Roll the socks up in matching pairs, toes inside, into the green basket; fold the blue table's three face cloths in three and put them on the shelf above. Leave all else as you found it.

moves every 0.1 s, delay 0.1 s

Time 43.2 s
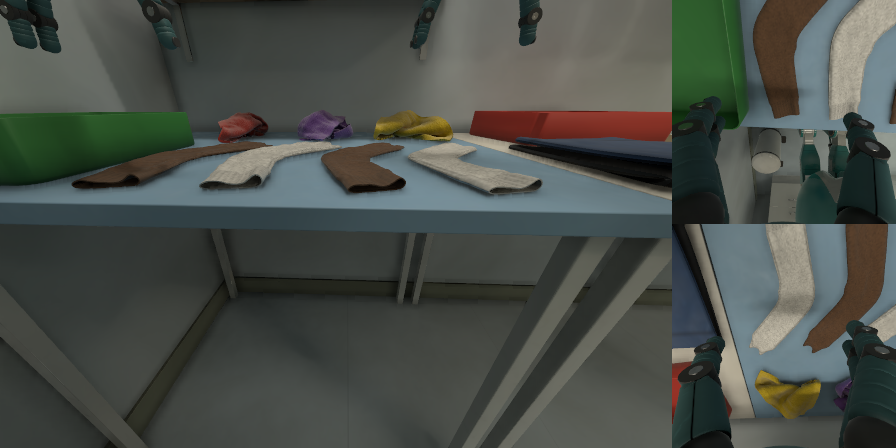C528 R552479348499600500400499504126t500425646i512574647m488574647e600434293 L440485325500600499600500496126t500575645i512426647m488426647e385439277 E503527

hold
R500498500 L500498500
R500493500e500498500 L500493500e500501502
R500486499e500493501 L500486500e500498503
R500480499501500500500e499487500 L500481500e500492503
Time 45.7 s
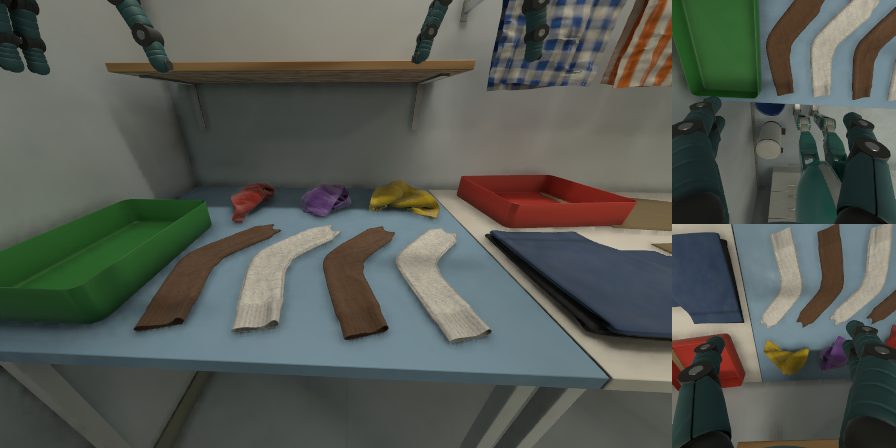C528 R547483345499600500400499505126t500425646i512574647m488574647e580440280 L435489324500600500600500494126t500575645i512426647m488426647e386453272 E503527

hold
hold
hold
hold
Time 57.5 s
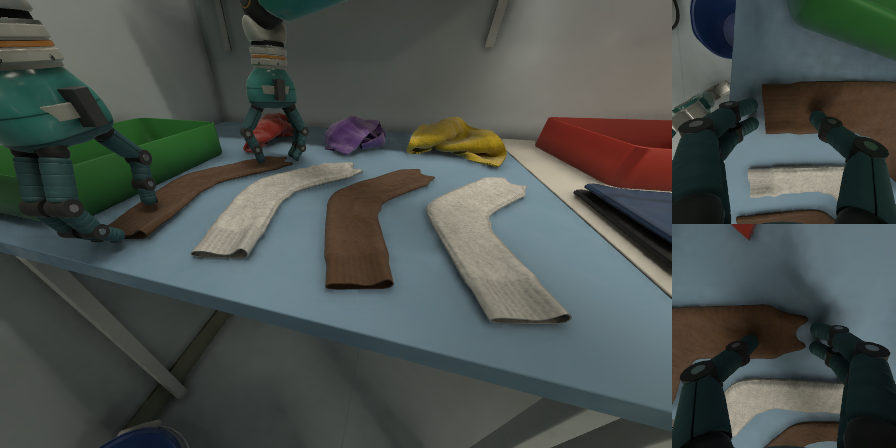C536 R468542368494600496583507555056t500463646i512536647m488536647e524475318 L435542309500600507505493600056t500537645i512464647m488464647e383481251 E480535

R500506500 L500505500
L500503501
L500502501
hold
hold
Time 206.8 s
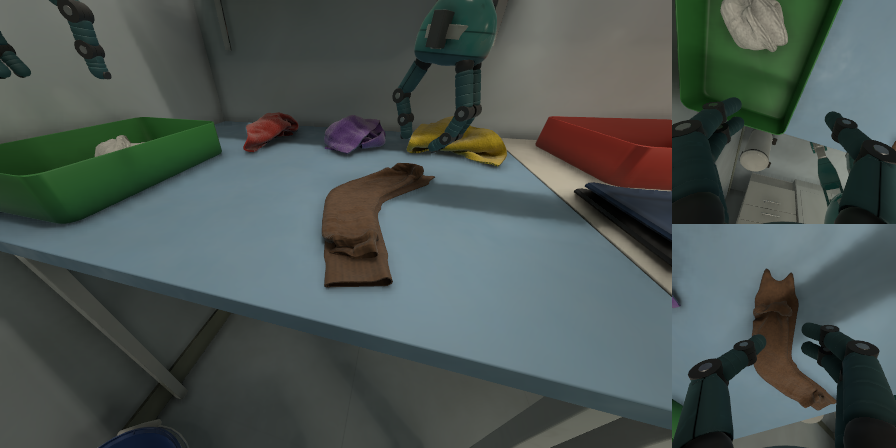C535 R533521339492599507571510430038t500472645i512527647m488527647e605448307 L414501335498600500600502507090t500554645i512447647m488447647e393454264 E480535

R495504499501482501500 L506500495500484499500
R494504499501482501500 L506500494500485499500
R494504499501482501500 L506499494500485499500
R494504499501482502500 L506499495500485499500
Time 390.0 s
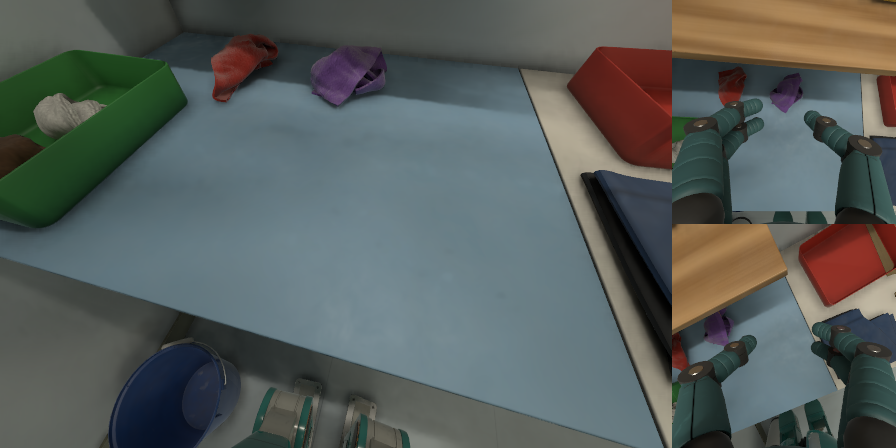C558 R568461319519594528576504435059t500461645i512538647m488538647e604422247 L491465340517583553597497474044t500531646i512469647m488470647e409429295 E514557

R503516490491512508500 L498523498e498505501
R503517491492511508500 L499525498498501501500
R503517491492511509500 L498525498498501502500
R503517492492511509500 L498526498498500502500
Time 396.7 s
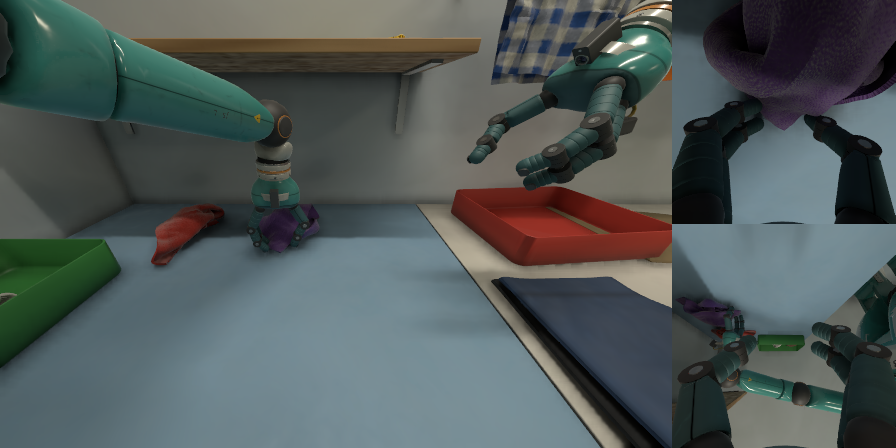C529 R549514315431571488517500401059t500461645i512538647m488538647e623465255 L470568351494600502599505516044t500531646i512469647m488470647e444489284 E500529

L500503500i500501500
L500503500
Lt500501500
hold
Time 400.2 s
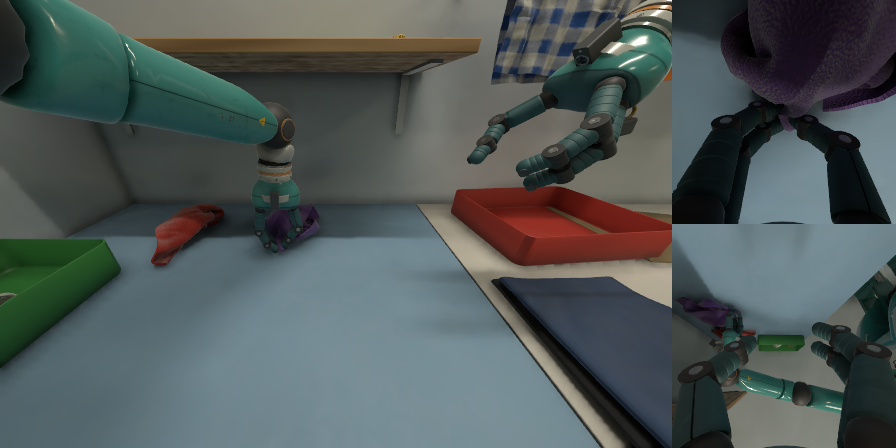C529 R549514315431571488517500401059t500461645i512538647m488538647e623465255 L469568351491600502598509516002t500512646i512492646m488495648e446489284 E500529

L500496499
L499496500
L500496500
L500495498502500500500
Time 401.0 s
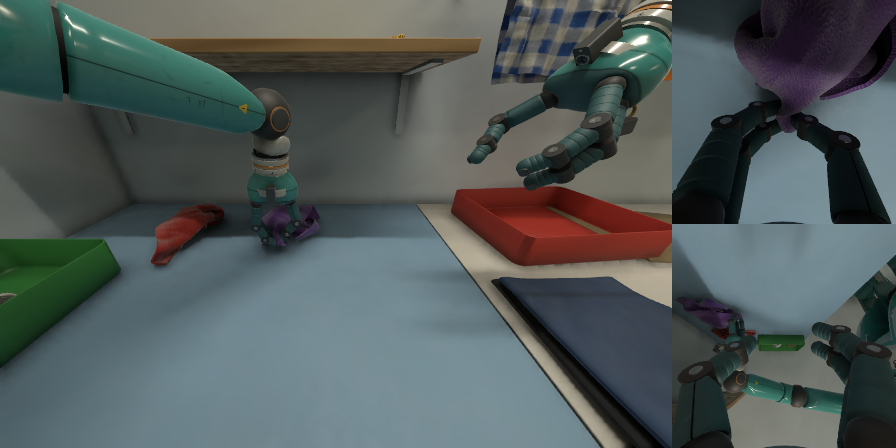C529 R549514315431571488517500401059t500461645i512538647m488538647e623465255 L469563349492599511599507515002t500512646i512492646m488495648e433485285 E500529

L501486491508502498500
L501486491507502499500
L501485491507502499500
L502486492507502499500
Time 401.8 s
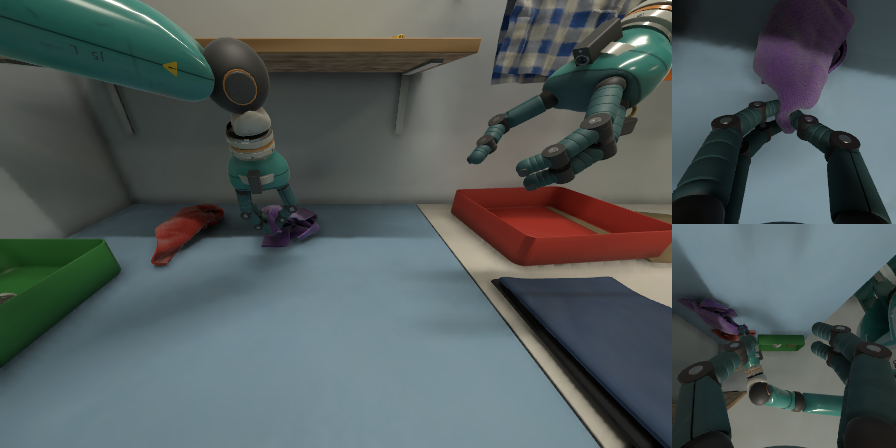C529 R549514315431571488517500401059t500461645i512538647m488538647e623465255 L470550342496595532599500510001t500512646i512492646m488495648e413475282 E500529

L502489494504502500500
L502492496503501500500
L501496497
L500498499e499495500
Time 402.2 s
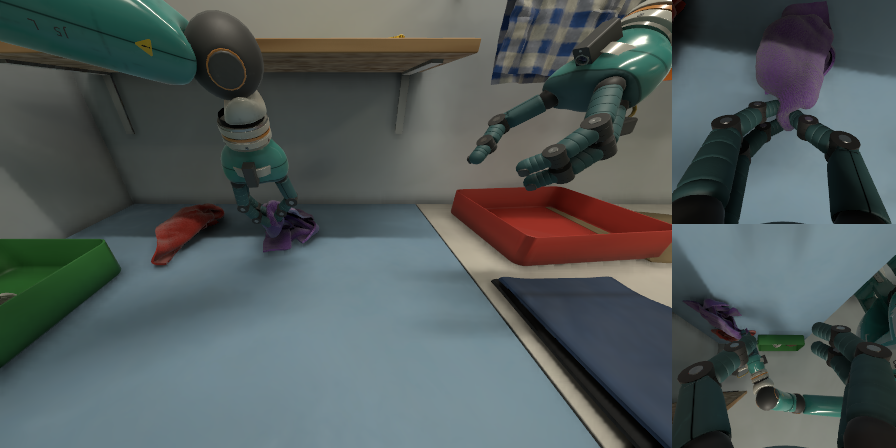C529 R549514315431571488517500401059t500461645i512538647m488538647e623465255 L471546339497593537600500508001t500512646i512492646m488495648e410472281 E500529

hold
hold
hold
L500499500501500500500
R499501500500501501500 L501496498
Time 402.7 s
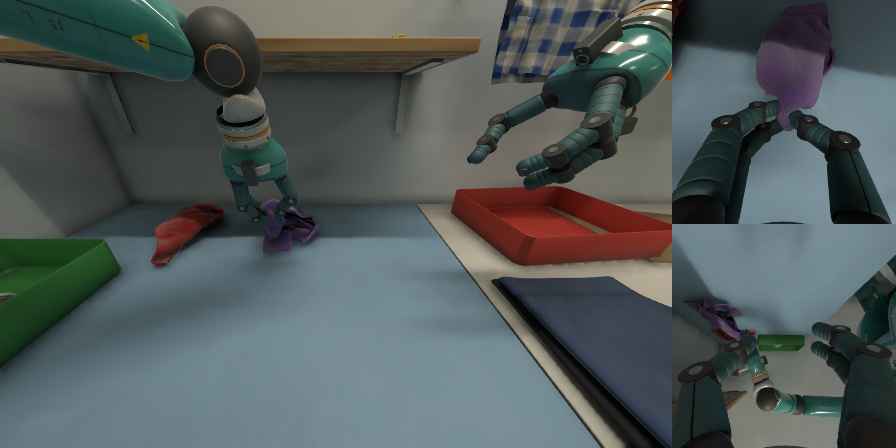C529 R549514315431571488517500401059t500461645i512538647m488538647e623465255 L471545339497593537600500508001t500512646i512492646m488495648e410471281 E500529

R499501500499501502500 L501492495501500500500
R498502499499501502500 L502485492502499500500
R497503499500501503500 L502481490503498501500
R497503499500501503500 L502479490502497501500
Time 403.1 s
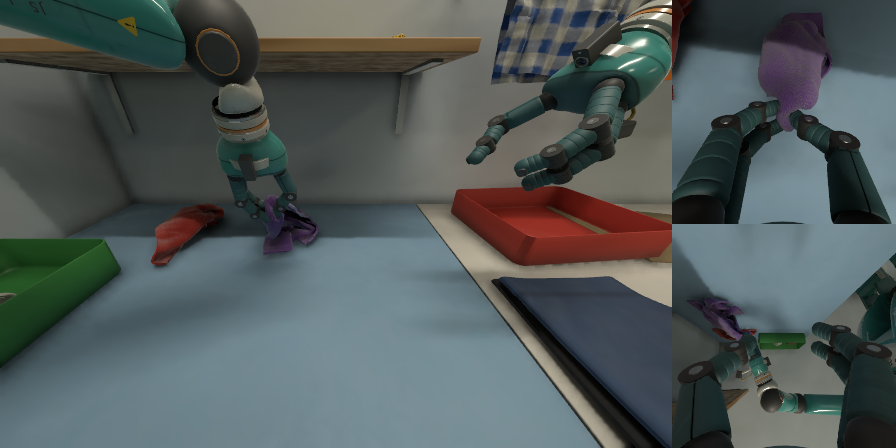C529 R548515314429569489515500401059t500461645i512538647m488538647e623466255 L471540337496592539600500509001t500512646i512492646m488495648e409468281 E500529

R497503499499501503500 L503478490502497500500
R496502499499501504500 L504478490502497500500
R496503499499502504500 L503478490502497500500
R497503499500502503500 L503477491501496500500
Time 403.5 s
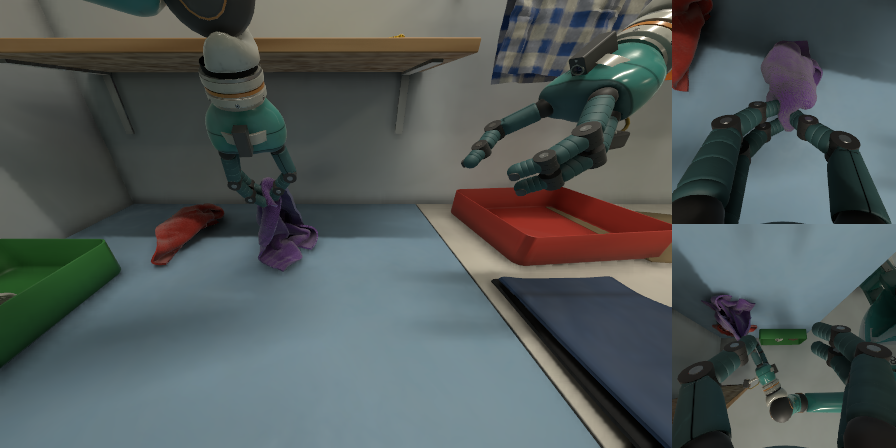C529 R547516314425566489514500401059t500461645i512538647m488538647e624468254 L472532333494591542599500513001t500512646i512492646m488495648e408464280 E500529

R497502499500501503500 L503478491500496500500
R497502499500501503500 L503478492500496500500
R497503499499502503500 L503478492500496500500
R497502499499502503500 L503477492500495500500
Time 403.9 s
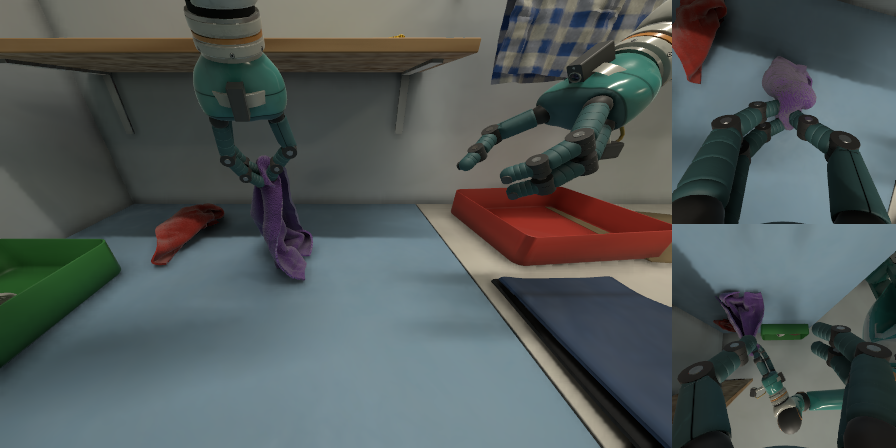C529 R545517314422562491511500401059t500461645i512538647m488538647e624470253 L474521329492590543598500519001t500512646i512492646m488495648e408457280 E500529

R496502499500501503500 L503477492500495500500
R496502499500501503500 L504477493499495500500
R497502499500501503500 L503477493499494500500
R497502499500502503500 L503476493499493500500
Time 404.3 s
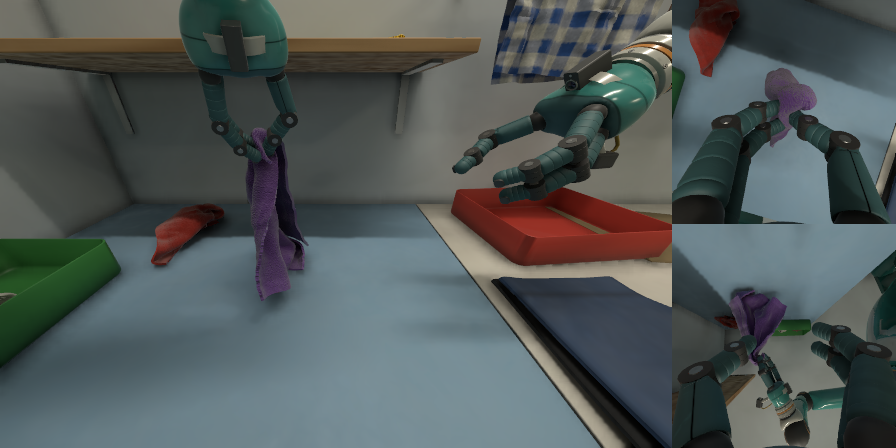C529 R544518313419558492509500400059t500461645i512538647m488538647e625471253 L475512326489590542597500526001t500512646i512492646m488495648e410453280 E500529

R497502498500502503500 L503477493498493500500
R497502498499501503500 L504477494498493500500e508484499
R497502499499501503500 L504477494498493499500
R496501499500502503500 L503477494498493499500
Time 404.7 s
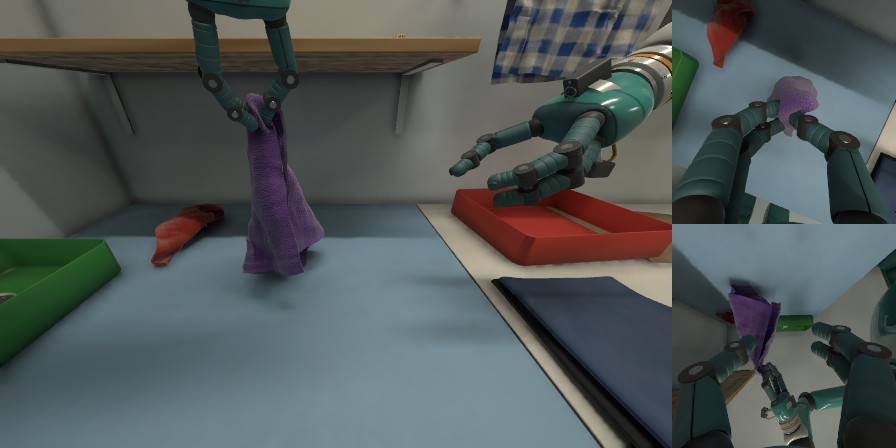C529 R542518313416554494507499400059t500461645i512538647m488538647e625473252 L476501323484591538593501537001t500512646i512492646m488495648e414446280 E500529

R496502498500502503500 L502477494498492499500
R496501498500502503500 L503476495498492499500
R496501499500502503500 L504476495498492499500
R496502499500501503500 L503476496498491499500
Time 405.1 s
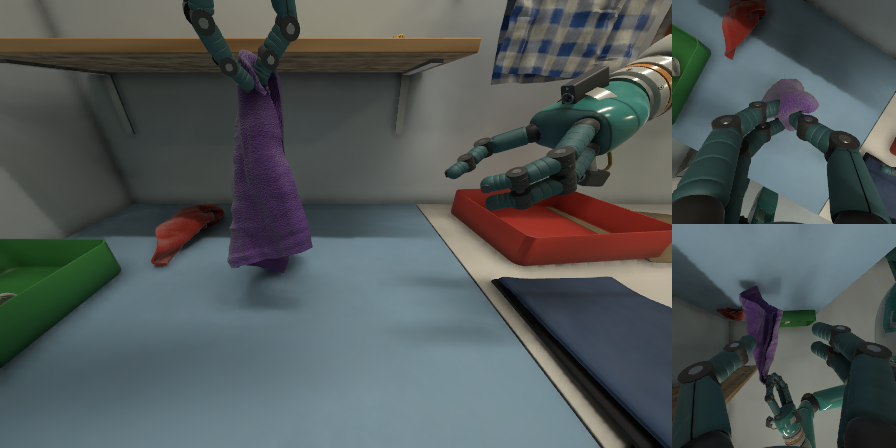C529 R541519312414551496505500400059t500461645i512538647m488538647e626474251 L477492320482592534589500546001t500512646i512492646m488495648e416442279 E500529

R495502499500501503500 L503477496498491499500e508482496
R495501499500502503500 L503476496498491498500e509476493
R495501498500502504500 L503476496498490498500e509475491
R495501498500501504500 L503475496497489498500e510476491
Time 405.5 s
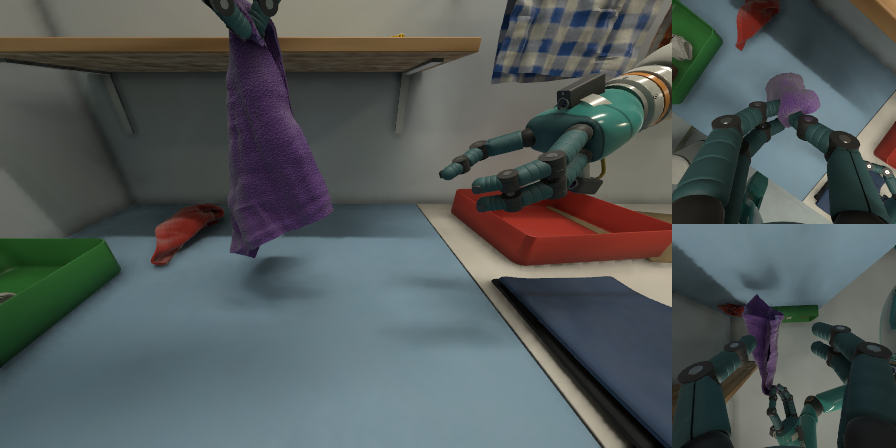C529 R539519312412547498502500400059t500461645i512538647m488538647e626476250 L479482319480594528582500558001t500512646i512492646m488495648e420434277 E500529

R495502499500501503500 L503477497497489498500e510482493
R495502500500502503500 L502479498497490498500e509484493
R495500499500502503500 L502480497498490498500e509482492
R496501498 L501486498498492498500e507488495
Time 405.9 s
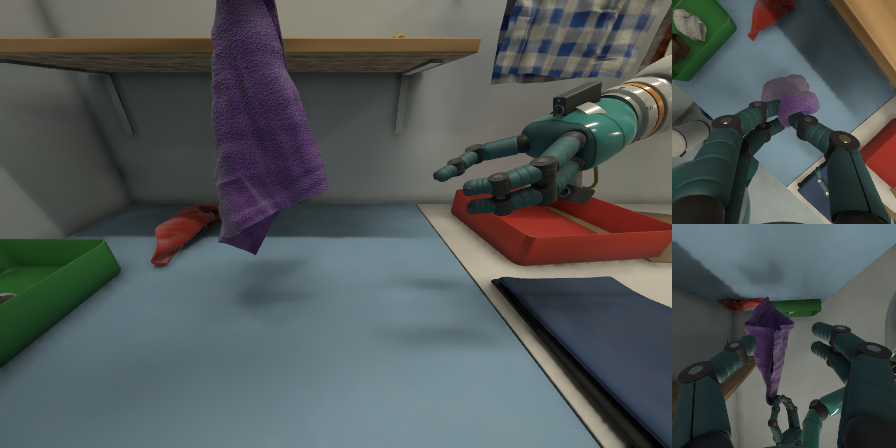C529 R536520312409542500500500400059t500461645i512538647m488538647e627479249 L480470317479596520570500571001t500511646i512492646m488495648e425423273 E500529

R498501499500500501500 L501490499499495499500
R499499501500500501500
L500498500500499500500
R500500500 L500500500
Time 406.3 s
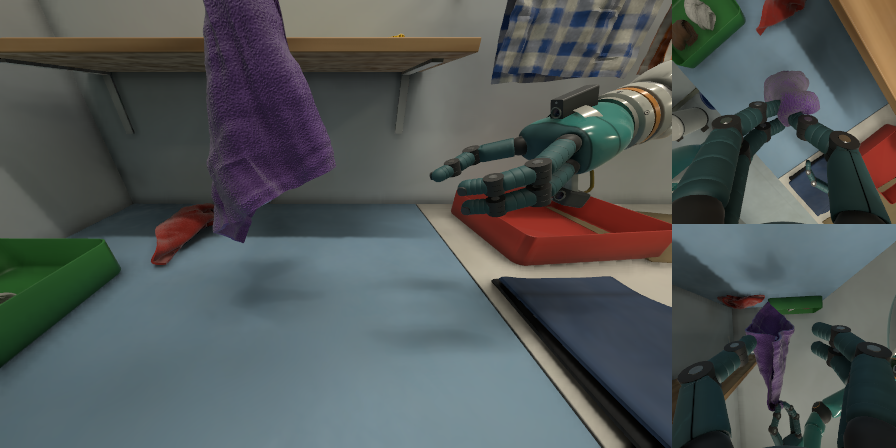C529 R535520311408540501499500400059t500461645i512538647m488538647e627479249 L480467316479596518565500576001t500511646i512492646m488495648e426422272 E500529

hold
hold
hold
hold
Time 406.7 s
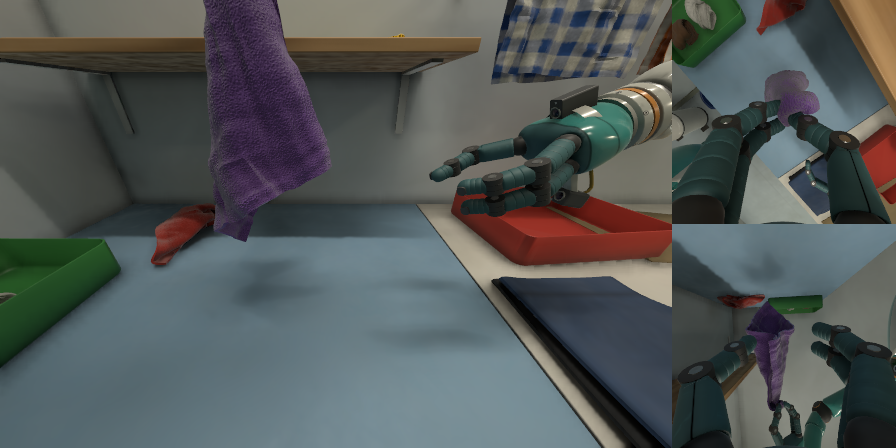C529 R535520311408540501499500400059t500461645i512538647m488538647e627479249 L480466316479596518565500576001t500511646i512492646m488495648e426422272 E500529

hold
hold
hold
hold
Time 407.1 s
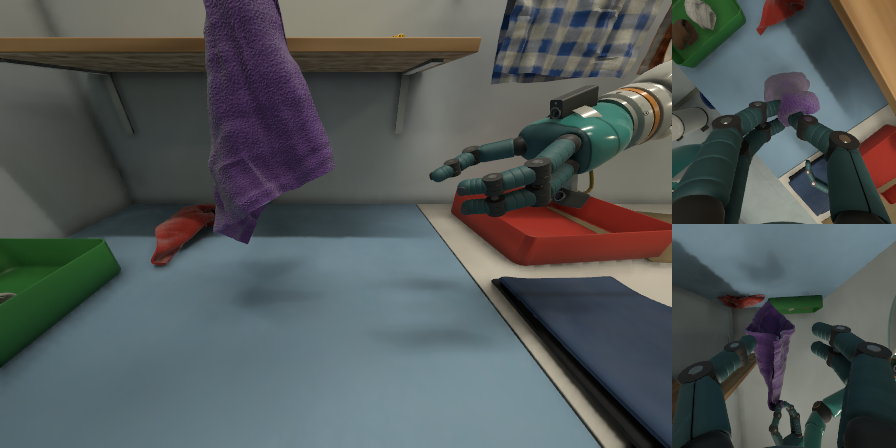C529 R535520311408540501499500400059t500461645i512538647m488538647e627479249 L480467316479596518565500576001t500511646i512492646m488495648e426422272 E500529

hold
hold
hold
hold
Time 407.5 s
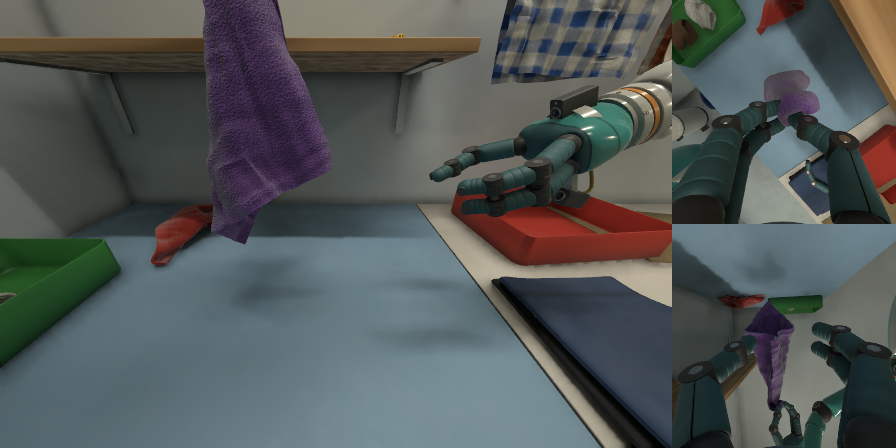C529 R535520311408540501499500400059t500461645i512538647m488538647e627479249 L480467316479596518565500576001t500511646i512492646m488495648e426422272 E500529

hold
hold
hold
hold
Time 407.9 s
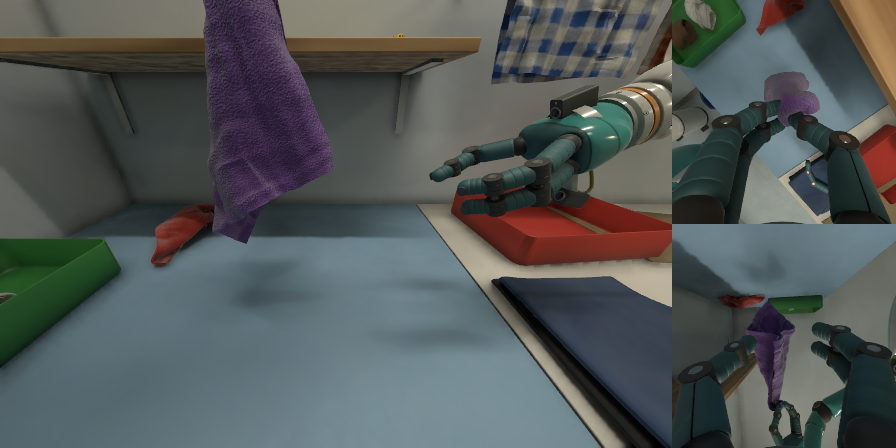C529 R535520311408540501499500400059t500461645i512538647m488538647e627479249 L480467316479596518565500576001t500511646i512492646m488495648e426422272 E500529

hold
hold
hold
hold
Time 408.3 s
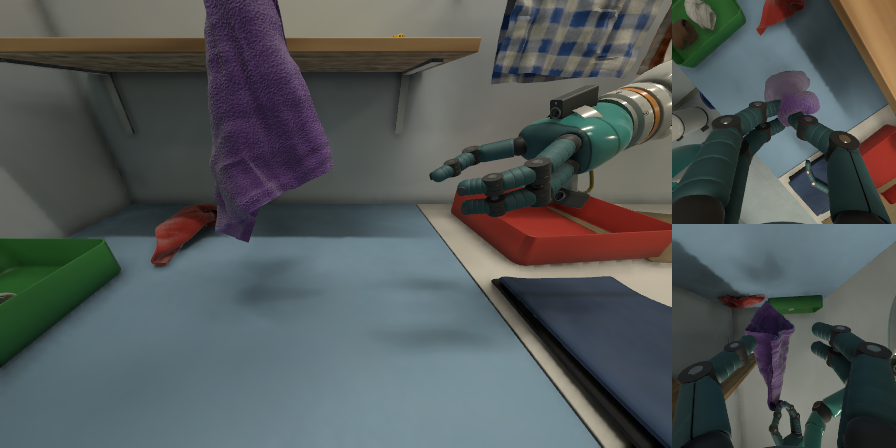C529 R535520311408540501499500400059t500461645i512538647m488538647e627479249 L480467316479596518565500576001t500511646i512492646m488495648e426422272 E500529

hold
hold
hold
hold
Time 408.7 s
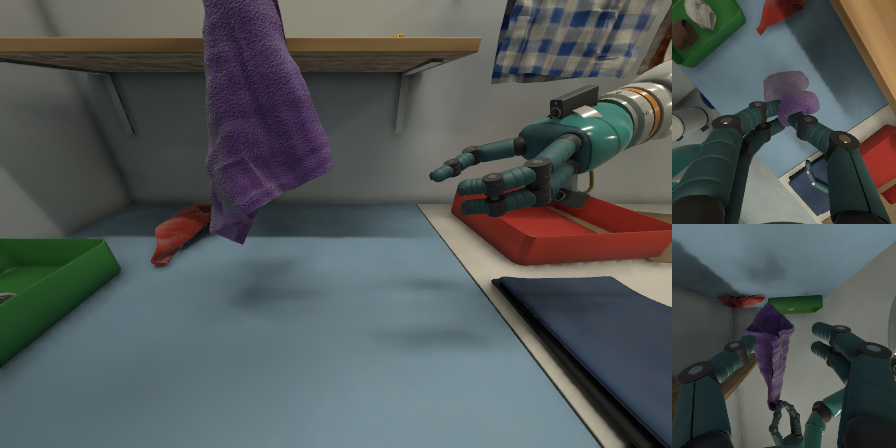C529 R535520311408540501499500400059t500461645i512538647m488538647e627479249 L480467316479596518565500576001t500511646i512492646m488495648e426422272 E500529

hold
hold
hold
hold
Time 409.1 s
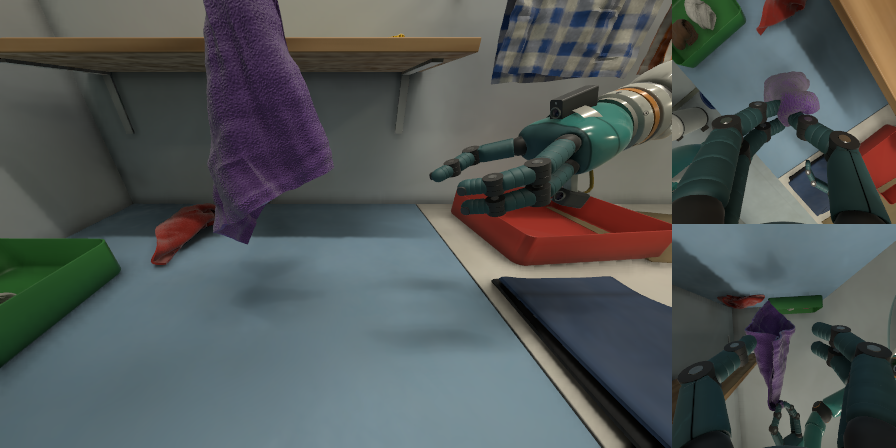C529 R535520311408540501499500400059t500461645i512538647m488538647e627479249 L480467316479596518565500576001t500511646i512492646m488495648e426422272 E500529

hold
hold
hold
hold
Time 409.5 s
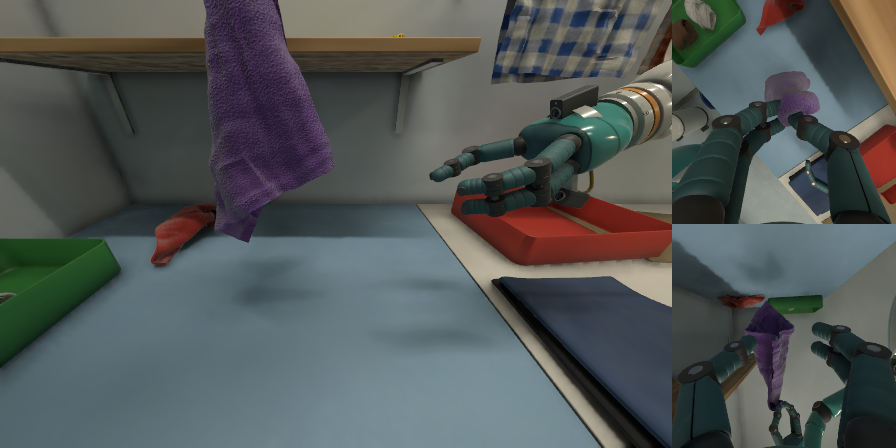C529 R535520311408540501499500400059t500461645i512538647m488538647e627479249 L480467316479596518565500576001t500511646i512492646m488495648e426422272 E500529

hold
hold
hold
hold
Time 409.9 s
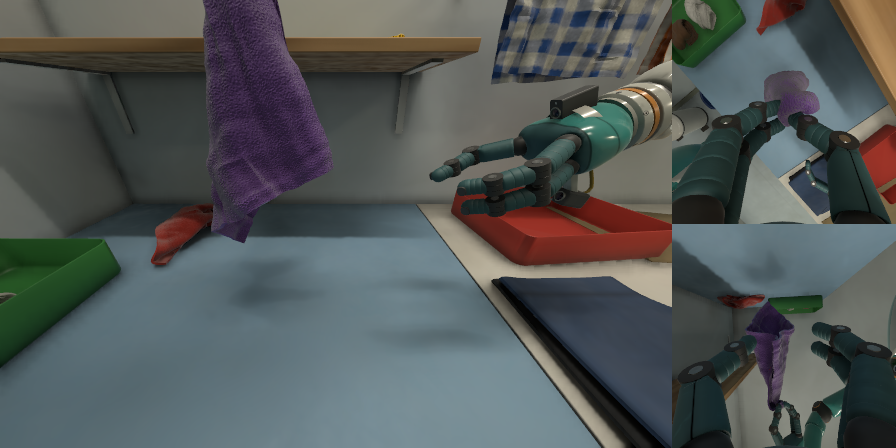C529 R535520311408540501499500400059t500461645i512538647m488538647e627479249 L480467316479596518565500576001t500511646i512492646m488495648e426422272 E500529

hold
hold
hold
hold
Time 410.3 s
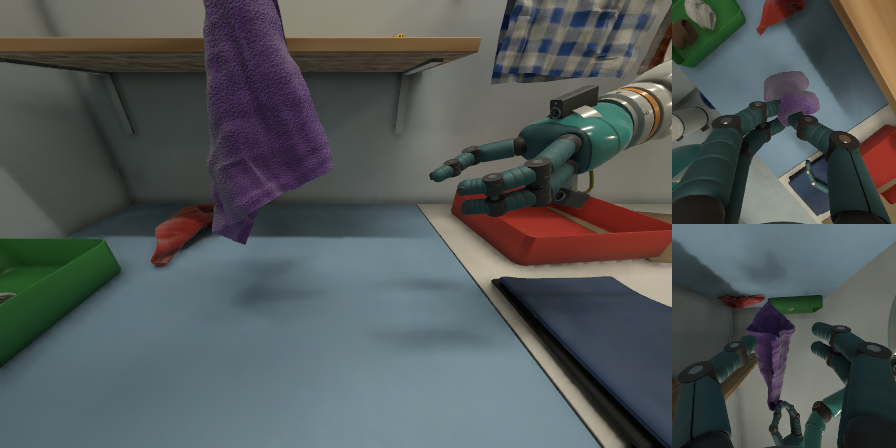C529 R535520311408540501499500400059t500461645i512538647m488538647e627479249 L480467316479596518565500576001t500511646i512492646m488495648e426422272 E500529

hold
hold
hold
hold
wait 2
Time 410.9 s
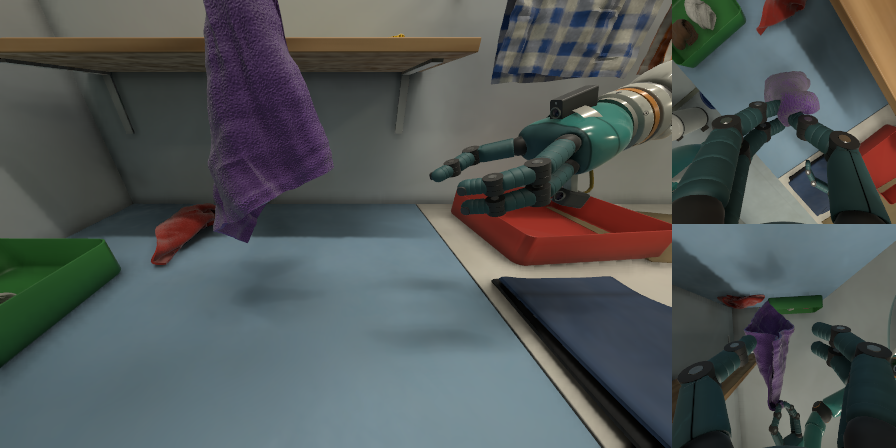C529 R535520311408540501499500400059t500461645i512538647m488538647e627479249 L480467316479596518565500576001t500511646i512492646m488495648e426422272 E500529

hold
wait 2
R497498501t500503500i500497500m500497500
R493495503t500512500i500488500m500488500
R489492506500500501500t500503500i500498500m500497500
